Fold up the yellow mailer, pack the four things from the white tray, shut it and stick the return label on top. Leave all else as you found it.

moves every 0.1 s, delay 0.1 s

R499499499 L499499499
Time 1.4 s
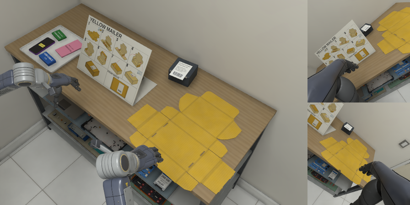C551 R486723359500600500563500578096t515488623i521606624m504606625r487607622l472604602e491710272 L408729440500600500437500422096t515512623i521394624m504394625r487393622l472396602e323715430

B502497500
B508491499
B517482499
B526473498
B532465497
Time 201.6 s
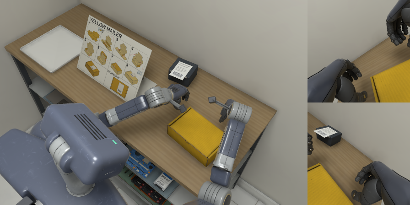C551 R570753432481598510543499590023t515528625i521566625m504566625r487567622l473568609e547741338 L527753454521596519443528422037t515480624i521428626m504428625r487427622l472425609e432750417

R496497462495504492500 L485496551509493488500i500499500m500499500
R496498463495504491500 L485497551509493489500m500499500e488504498
R496499467495504492500 L486497546508493490500e491502499
R497499473496503494500 L489497538507494490500e495501499
R498499484497502497500 L493498522504496494500e499501499
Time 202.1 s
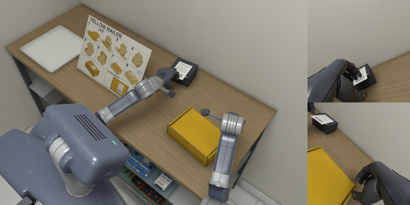C551 R569751412497600503550499586023t515528625i521566625m504566625r487567622l473568609e547749329 L519751483536586537462550422035t515478624i521428625m504428625r487427622l472425609e424753414

L497499507
hold
hold
hold
hold
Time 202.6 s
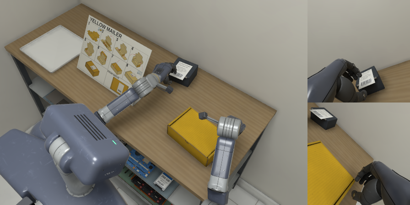C551 R569751408499600500552500586023t515528625i521566625m504566625r487567622l473568609e547750327 L518750489539582541467554423035t515479624i521428625m504428625r487427622l472425609e424753414

L500499498
L501499498
hold
hold
hold
L500510505505500498500
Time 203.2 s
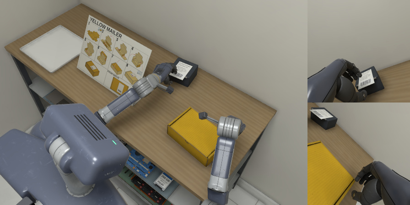C551 R569751408499600500552500586023t515528625i521566625m504566625r487567622l473568609e547750327 L518750489539582541467554423035t515479624i521428625m504428625r487427622l472425609e424753414

L501522512509499496500
L503531517512499494500
L505531520513500494500
L509524521510501496500
L512514521507501497500
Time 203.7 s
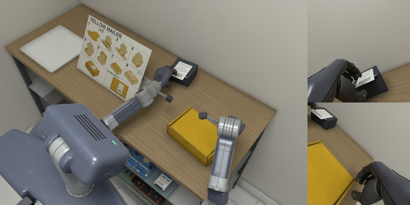C551 R569751408499600500552500586023t515528625i521566625m504566625r487567622l473568609e547750327 L520763498545571555472569433035t515479624i521428625m504428625r487427622l472425609e427759407

L512504518504500498500
L510499514
R499499498 L505496508
L500497502
hold
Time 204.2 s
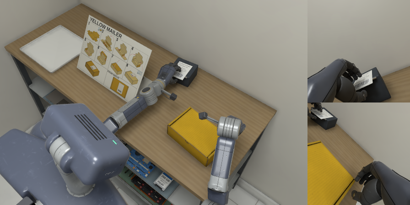C551 R569751408499600500552500586023t515528625i521566625m504566625r487567622l473568609e547750327 L526765506547567558474573437035t515479624i521428625m504428625r487427622l472425609e436757407

hold
L499499499
hold
Lt500495500i500505500m500505500r500505500l500505500
hold
Lt500495500i500506500m500505500r500505500l500505500
Lt500496500i500506500m500505500r500505500l500505500
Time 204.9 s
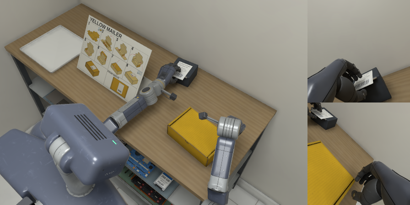C551 R569751408499600500552500586023t515528625i521566625m504566625r487567622l473568609e547750327 L525765506547567558474573437028t515475624i521432626m504432625r487431622l472429609e436757407

Lt500496500i500506500m500505500r500505500l500505500
Lt499496500i500506500m500505500r500505500l501506500
Lt499496500i500506500m500505500r500505500l501506500
Lt500496500i500506500m500505500r500505500l500505500
Lt500496500i500506500m500505500r500505500l500505500
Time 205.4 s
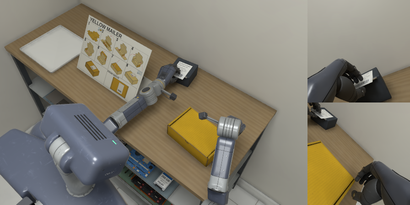C551 R569750408499600500552500586023t515528625i521566625m504566625r487567622l473568609e547750327 L525765506547567558474573437014t515469624i521441626m504439625r487438622l473437609e436757407

Lt500495500i500506500m500505500r500505500l500505500
Lt500495500i500505500m500505500r500505500l500505500
Lt500495500m500506500r500506500l500505500
L499493498t500498499i500503499m500502499r500508500l500507500
L498483497501500500500t501493497i500505498m500502498r501502499
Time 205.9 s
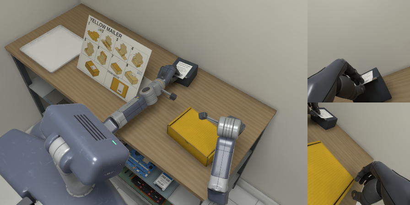C551 R569750408499600500552500586023t515528625i521566625m504566625r487567622l473568609e547750327 L525764506547567558474573437003t515465625i521448626m504445627r487446622l472445609e436757407

L498472494502500499500t501489496i500506498m500502498r501504498
L497465489503500498500t501489496i500505498r501504498e489496507
L497462481504500498500t501492497i499506497m500502499r500501500
L497464475504500499500
L501469465503501499500t501493498r500501500
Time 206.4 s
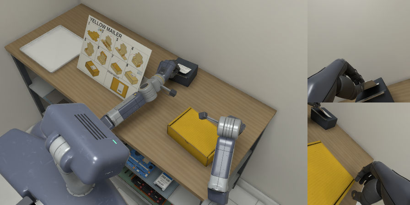C551 R569750408499600500552500586023t515528625i521566625m504566625r487567622l473568609e547750327 L524750502548563561475576440000t515461623i521450625m504447625r488451621l472451609e431756410

L504475456503502499500r500501500
L508483450502503499500
L512493446501504500500
L514500445501506500500e499512483
L515502446502507500500e498511483
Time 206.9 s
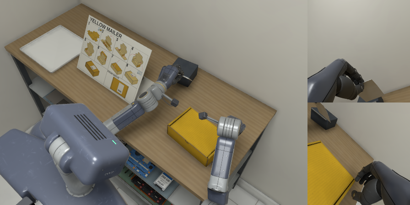C551 R569751408499600500552500586023t515528625i521566625m504566625r487567622l473568609e547750327 L528739478551560561474579445000t515461623i521450625m504447625r488451621l472451609e429762402

L515503447502507500500e500510482
L515503446501507499500e502509482
L515503446501506499500e502508483
L516503446502506500500i500507498m501503499r500501500
L515502447502507500500
